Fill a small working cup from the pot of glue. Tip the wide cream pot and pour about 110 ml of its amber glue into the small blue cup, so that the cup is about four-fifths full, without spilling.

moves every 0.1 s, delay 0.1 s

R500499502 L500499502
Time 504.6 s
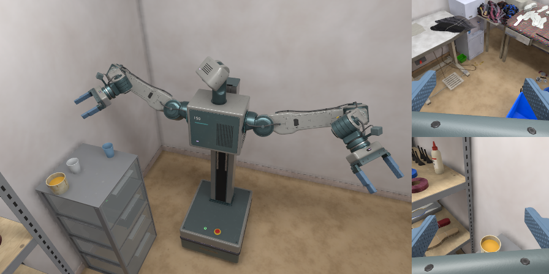C539 R361657492419528449445491583110e372667600 L642661387543544421411508456110e669671498

R498498501
R494496500500500498500
R486491497501501496500
R477486494502502494500
R466480490503503492500
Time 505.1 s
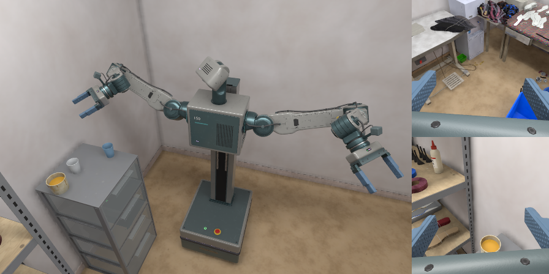C539 R358656491419531449445492583110e372665601 L642661387543544421411508456110e669671498

R457475486504503489500 L501499501
R448471483504503487500
R443468482505504485500
R441466481504504485500
R441465481504504485500
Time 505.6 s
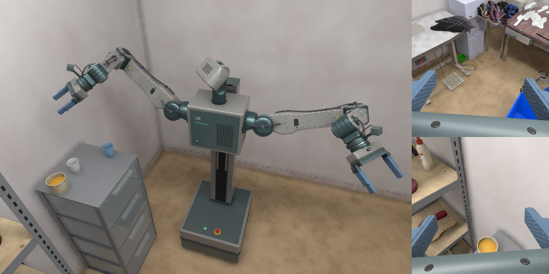C539 R340647485423547456448496585110e384643599 L642661387543544421411508456110e669671498

R446467482504504487500
R453470485503503488500
R464476488502502491500
R474482492501501494500
R484489496501501497500
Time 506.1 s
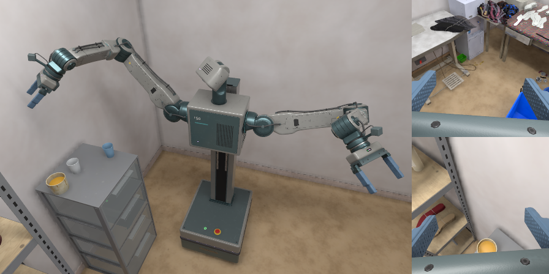C539 R321635478431562462451500587110e392624580 L642661387543544421411508456110e669671498

hold
hold
R499498501
hold
hold
hold
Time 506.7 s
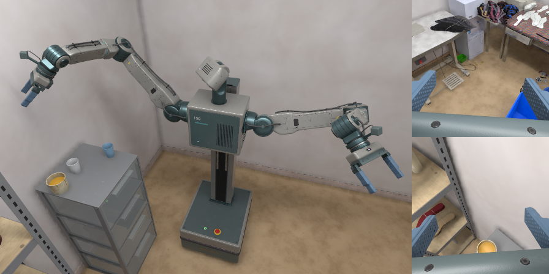C539 R318634477432563463452500588110e393623577 L642661387543544421411508456110e669671498

hold
hold
R500498504
hold
hold
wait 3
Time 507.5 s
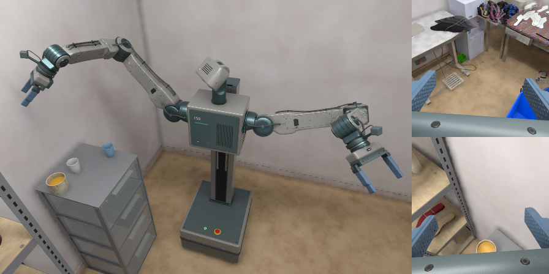C539 R318634478432563463452500588110e393623578 L642661387543544421411508456110e669671498

R500500501
R500502501e500503499 L501502501e500503500
R500506502e500507499 L500505502e500507500
R500510502e500511499 L500510501e500511500
R500515501e500516499 L500514501e500515500
R500519501e500520499 L500519501e500520500
R500524501e500524499 L500524502e500526499
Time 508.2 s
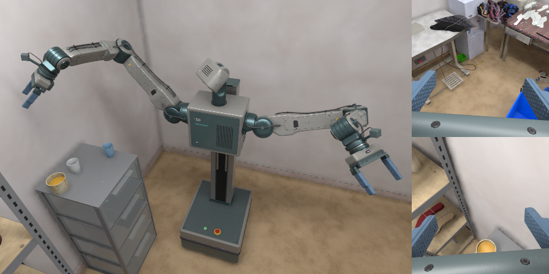C539 R318638478432563463452500588110e393627578 L642665387543544421411508456110e669676498

R500528501e499528500 L500528502e501533497
R500532502e498530501 L501532502e502542493
R500531502e498531501 L501532501e502540494
R500531502e499530500 L501531501e501537496
R501529501e500529499 L500528501e500529500
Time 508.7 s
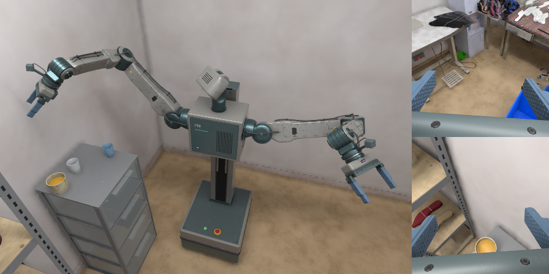C539 R318649478432563463452500588110e392639578 L642677387543544421411508456110e669690496

R500528501e500528499 L500527502e500527501
R500527501e500528499 L500527502e500527501
R500528502e500528499 L500527502e500529500
R500527501e500528499 L501527501e500527501
R501528501e500528499 L501527501e500528500
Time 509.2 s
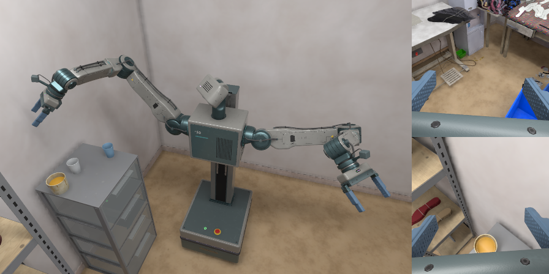C539 R318660478432563463452500588110e392650578 L642688387543544421411508456110e669701496

R500527501e500528499 L501527501e500527501
R500528502e500529499 L500528502e500530499
R500528502e500529499 L500528502e500528500
R500527502e501528499 L500527502e500526501
R500527501e501528499 L500527501e499524502
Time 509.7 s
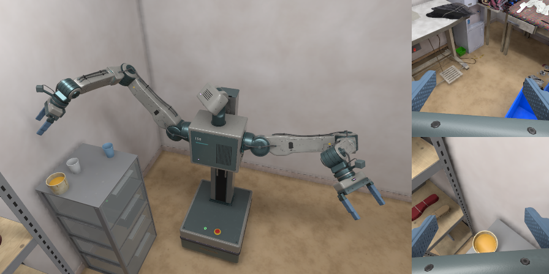C539 R318671478432563463452500588110e392659578 L642698387543544421411508456110e669711496

R500528501e500528499 L500528501e500529500
R500528501e500528499 L500528501e500530499
R501528501e500528499 L500528501e500531499
R501527501e500528499 L501527501e500528500
R501527501e501528499 L501527501e500526501
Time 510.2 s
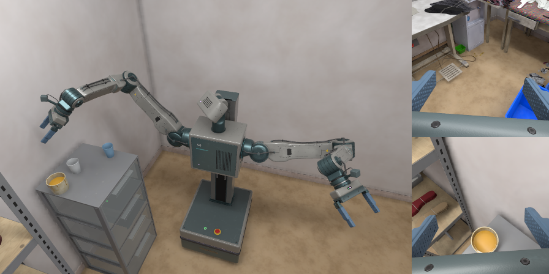C539 R318682478432563463452500588110e392670578 L642709387543544421411508456110e669722495

R500528502e500529499 L500528502e500529500
R500528502e500529499 L500528502e500528501
R500529501e500530499 L500529501e500530500
R500528501e500529499 L500528501e500526501
R500529501e500529499 L500528501e500529500
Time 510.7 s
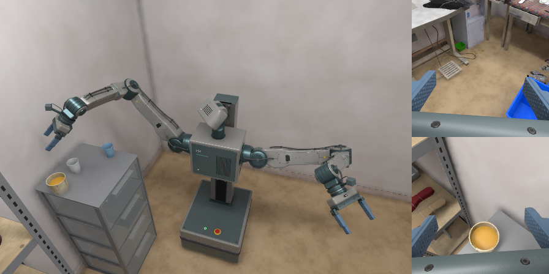C539 R318693478432563463452500588110e392681578 L642720387543544421411508456110e669733496

R500527501e500528499 L500527501e500526501
R500528501e500528499 L500527501e500529500
R500526501e501527499 L500526501e500525502
R500526501e501527499 L501526501e500525501
R500527501e500528499 L501527501e500529500
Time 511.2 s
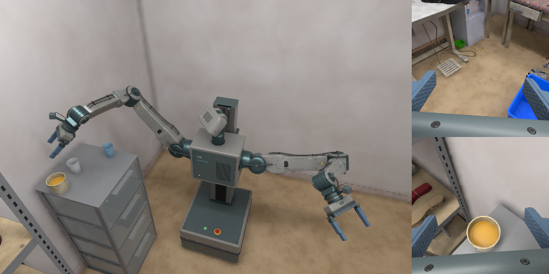C539 R318705478432563463452500588110e392694578 L642732387543544421411508456110e669746496

R500527502e500528499 L500527501e500528500
R500528501e500528500 L500527501e500529500
R500527501e500528499 L500526501e500527500
R500526501e500527499 L500526502e500526501
R500527501e500528499 L500526502e500527501
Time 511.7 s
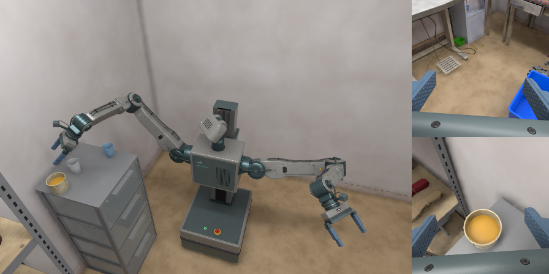C539 R318716478432563463452500588110e392705578 L642743387543544421411508456110e669757496

R500526501e501528499 L500526501e500526501
R500526501e501527499 L500526501e499525502
R500524501e502526498 L500524501e498518505
R501520502e503524497 L500520501e497510508
R501516502e503520498 L500515501e497507507
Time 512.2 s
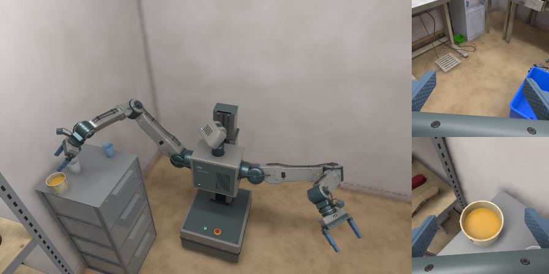C539 R318726478432563463452500588110e392715578 L642753387543544421411508456110e669765497

R500511502e502514498 L500511501e498507504
Le499506502
hold
hold
hold
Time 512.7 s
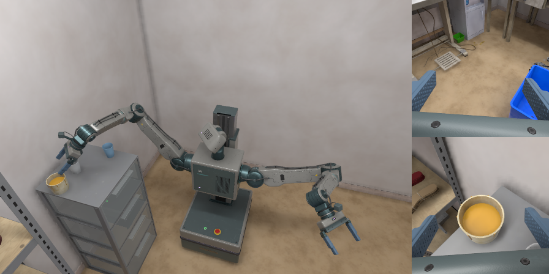C539 R318730478432563463452500588110e393719578 L642757387543544421411508456110e668767498

R499503500500500499500
R497507498501500497500
R494513496502500495500
R491518495504500492500
R490524494506500489500
R488530493508500486500
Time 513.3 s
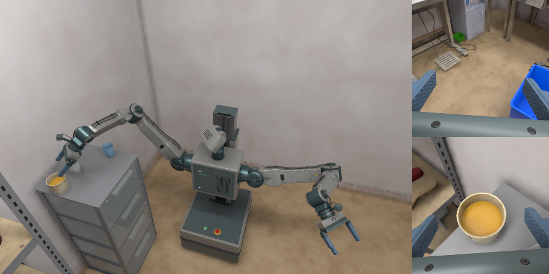C539 R316734477435567464452500588110e391719574 L642757387543544421411508456110e668766498

R486537492508500484500
R484543491508500485500
R484545491506500489500
R485544492
R487538494
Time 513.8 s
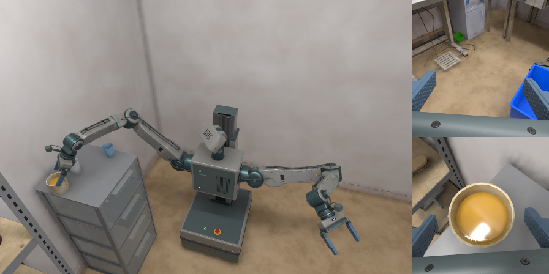C539 R311747473448581472452500588110e387721564 L642757387543544421411508456110e668766498

R489531495
R491522497
R493516497
hold
hold
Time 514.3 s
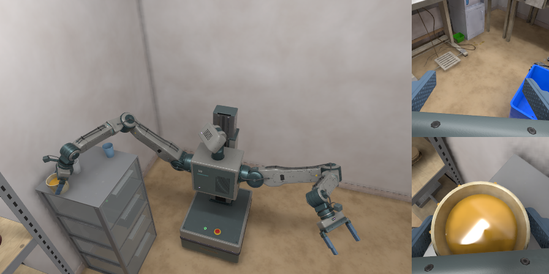C539 R307760471450582473452500588110e382726562 L642757387543544421411508456110e668767498

hold
R500499501500500500465
hold
hold
hold
hold
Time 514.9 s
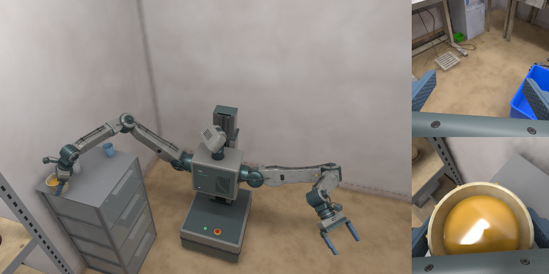C539 R306761471450582473452500588095e382726562 L642757387543544421411508456110e668767498

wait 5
R501499500
hold
hold
R501494500
R502488501
R505476504
R511465508499501500500
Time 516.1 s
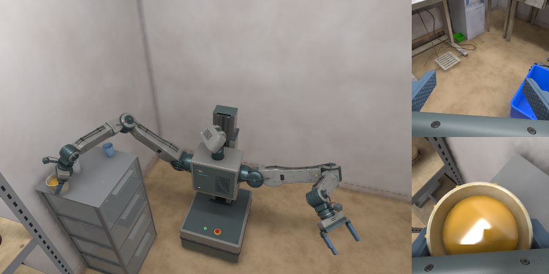C539 R306760470450582473452500588087e382725561 L642757387543544421411508456110e668767498

R520456515498505498500
R530454521497511496500
R537459527497515494500
R541465530497518493500
R542472531497519492500
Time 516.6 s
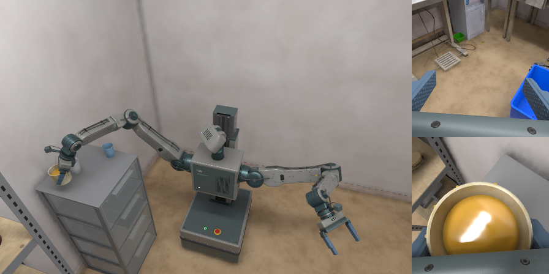C539 R314746476451583475460504591087e388720564 L642757387543544421411508456110e668767498

R541478531496520491500
R540482531496521491500
R539486530496521491500
R538489530497521491500
R537491530497520491500
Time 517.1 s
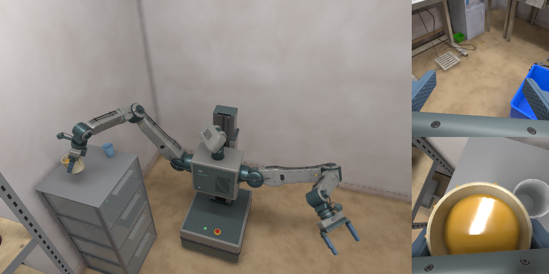C539 R331737488455588484489512599087e397715574 L642757387543544421411508456110e668766498

R537493530497520492500
R537494530496520492500
R537496531496521492500
R537498532496521491500
R538501533496521491500
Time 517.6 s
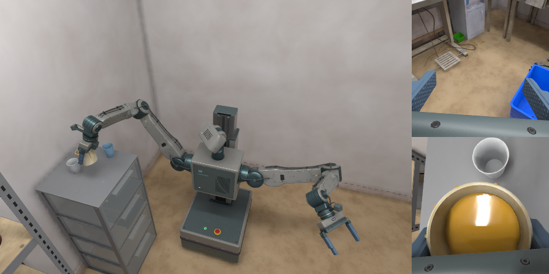C539 R345735500461592491517517597087e401715584 L642757387543544421411508456110e668766498

R539503535496520491500
R539508538496520491500
R537512540497519492500
R531517538497516493500
R522519533498513494500
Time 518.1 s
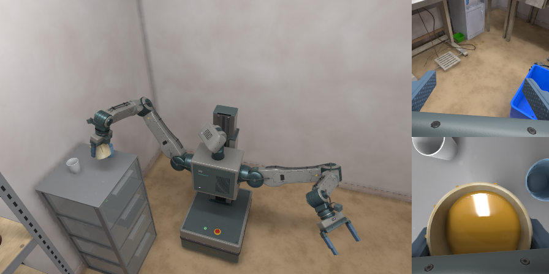C539 R358737512469595495542518589087e402718594 L642757387543544421411508456110e668766498

R512518525499509496500 L500499501
R505515517499506497500
R502509510
hold
hold
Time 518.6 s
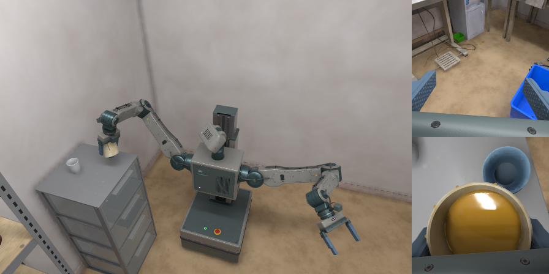C539 R364744522474597497554517582087e397729603 L642757387543544421411508456110e668767498

hold
hold
hold
hold
hold
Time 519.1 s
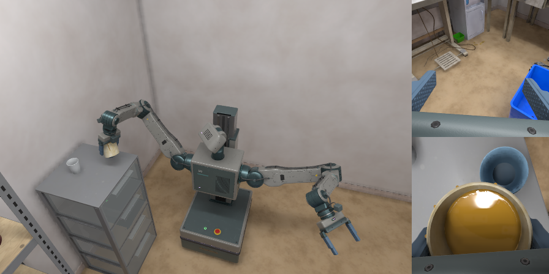C539 R364745522474597497554517582087e397729603 L642757387543544421411508456110e668767498

hold
hold
hold
hold
R500498503498500499500
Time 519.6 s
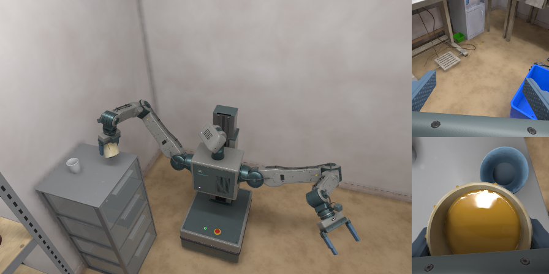C539 R364745522474597497554517582087e397729603 L642757387543544421411508456110e668767498

R499497505496500497500
R499496505493500495500
R499496505491500493500
R499496503489500492500
R500496502488500492500
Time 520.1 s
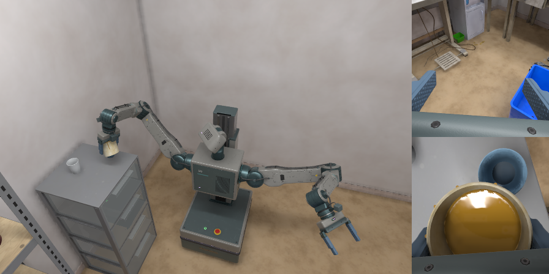C539 R363744523479597490555520581087e394734606 L642757387543544421411508456110e668767498

R500497501488500492500
R501498501488500492500
R501499500490500493500
R501499500492500494500
R501498500494500496500
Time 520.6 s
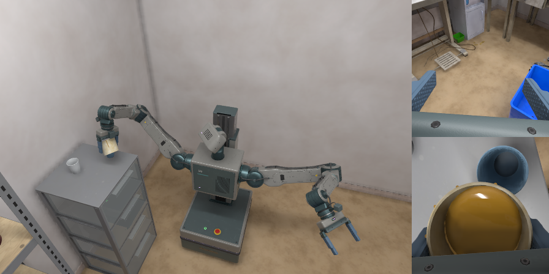C539 R363744523490596475557526578087e389742608 L642757387543544421411508456110e668767498

R501498500495500497500
R501498501496500498500
R501498501497500498500
hold
R501498501498500499500
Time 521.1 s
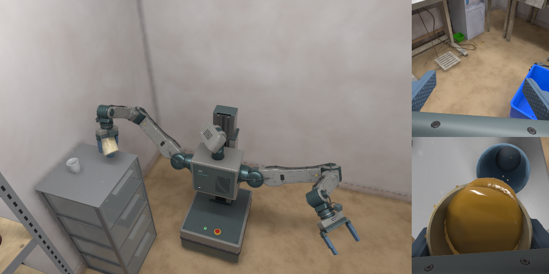C539 R364744523493595470558528576087e387745609 L642757387543544421411508456110e668767498

hold
R501498501498500499500
hold
hold
R500498501499500499500
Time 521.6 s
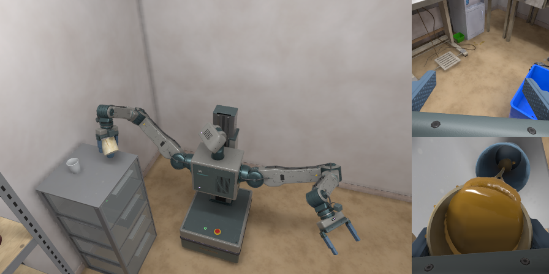C539 R364744523495594468559529575087e386747609 L642757387543544421411508456110e668767498

hold
R500499501498500499500
hold
hold
R501498500499500499500
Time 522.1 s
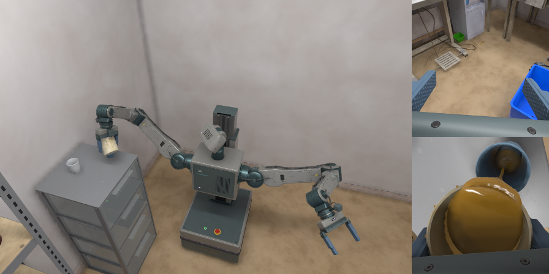C539 R364744523496594466559530575087e385748609 L642757387543544421411508456110e668767498

hold
R501498500499500499500
R501498501499500499500
R500498501498500499500
hold
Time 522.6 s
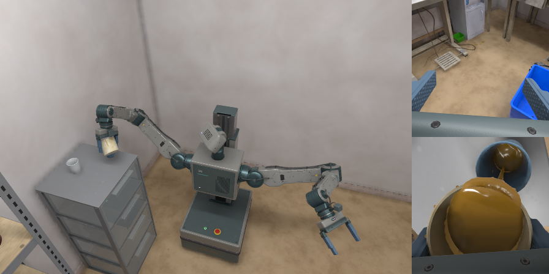C539 R364744522497594465560530575087e385749609 L642757387543544421411508456110e668767498

hold
R501498501499500499500
hold
R501498501498500499500
hold
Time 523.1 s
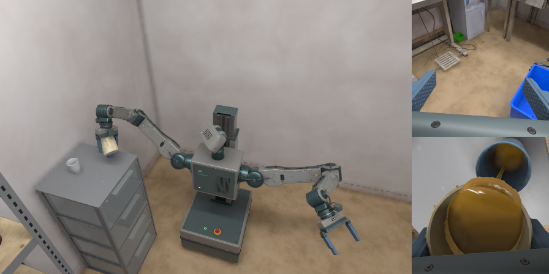C539 R364744522498593464560530574087e384750609 L642757387543544421411508456110e668767498

hold
R500498501499500499500
R501498501
R501498501498500499500
hold
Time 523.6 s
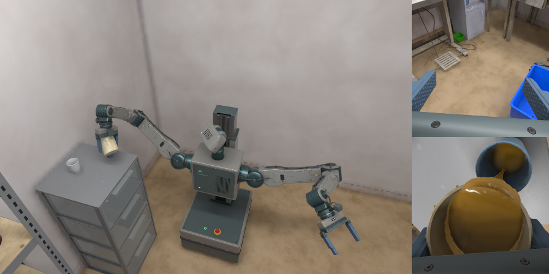C539 R364743522499593462560531574087e384751609 L642757387543544421411508456110e668767498

hold
R500498501499500499500
hold
R500498501499500499500
hold
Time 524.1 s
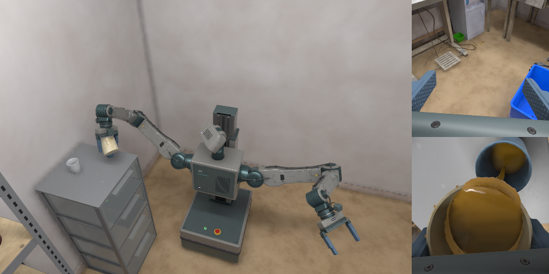C539 R364743522500592461561531573087e383752609 L642757387543544421411508456110e668767498

R501499501498500499500
hold
hold
R501498501499500499500
hold
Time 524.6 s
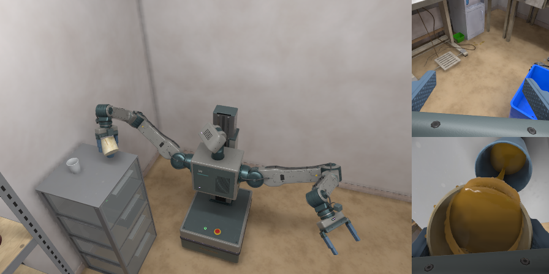C539 R364744522501591459561532573087e382753609 L642757387543544421411508456110e668767498

R501498501498500499500
R500498501
hold
R500498501499501499500
R501498501499501499500
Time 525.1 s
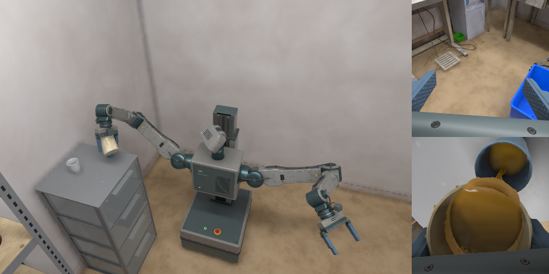C539 R364743522502591458561532572087e381754609 L642757387543544421411508456110e668767498

R501498501498500499500
hold
hold
R500498501499500499500
hold
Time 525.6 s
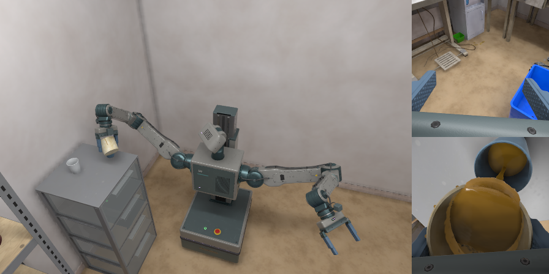C539 R364743522503590456562533571087e381756609 L642757387543544421411508456110e668767498

hold
hold
hold
hold
hold
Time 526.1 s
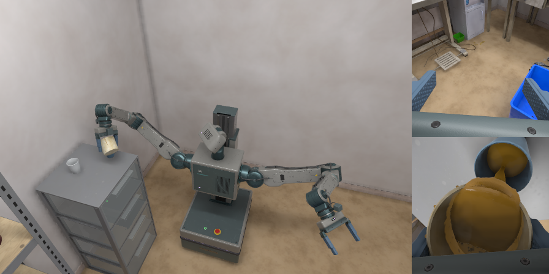C539 R364743522503590456562533571087e381756609 L642757387543544421411508456110e668767498

hold
hold
hold
hold
hold
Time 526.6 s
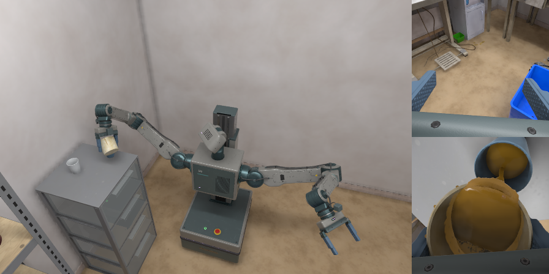C539 R364743522503590456562533571087e381756609 L642757387543544421411508456110e668767498

R501498501499500500500
hold
R501498501498500499500
R501498501497500498500
hold
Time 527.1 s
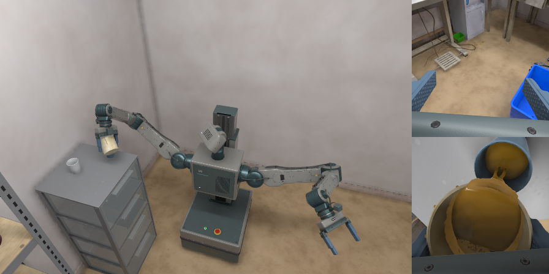C539 R364743522504589455562533571087e380757609 L642757387543544421411508456110e668767498

R500498501497500498500
hold
R501498501498500499500
hold
R501498501498500499500
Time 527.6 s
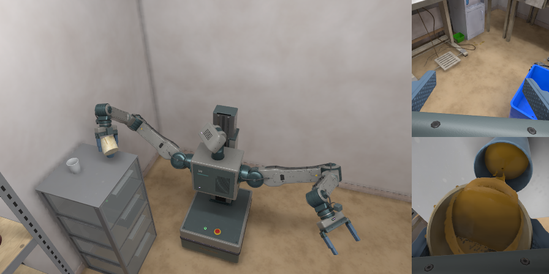C539 R364743522506588452563534570087e379759609 L642757387543544421411508456110e668767498

hold
hold
R500499501499500499500
R500499501499500499500
R500498501498500499500
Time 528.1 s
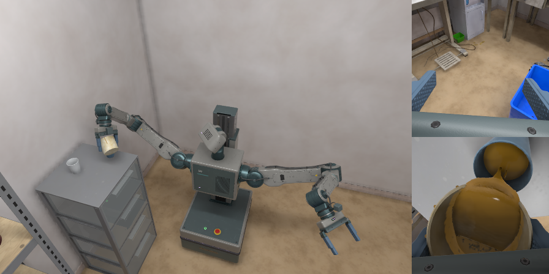C539 R364743522507587450563535569087e378761609 L642757387543544421411508456110e668767498

hold
R501498501498500499500
hold
R501498501499500499500
R500498501499500499500
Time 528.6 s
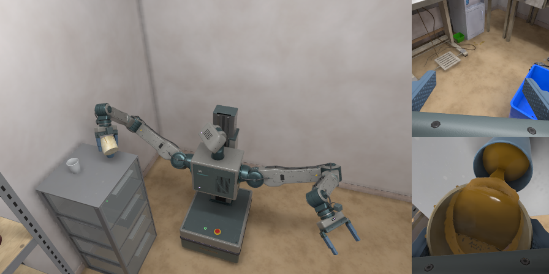C539 R364743522508586449564535568087e377762608 L642757387543544421411508456110e668767498

R500498501498500499500
R500498501498500499500
hold
R501498501499500499500
R501498501499500499500
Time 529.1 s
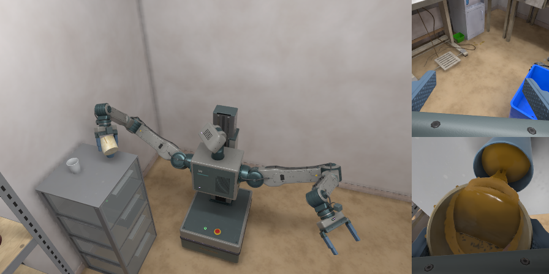C539 R364743522509584447564536568087e376764608 L642757387543544421411508456110e668767498

hold
hold
R500499501501500501500
R501500501504500503500
R501500501507500505500
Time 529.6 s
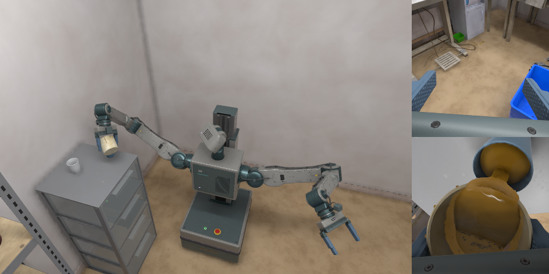C539 R364743522509584447565536568087e376764608 L642757387543544421411508456110e668767498

R501500501509500506500
R501500501510500507500
R500500501509500507500
R500500501509500506500
R500500501507500505500
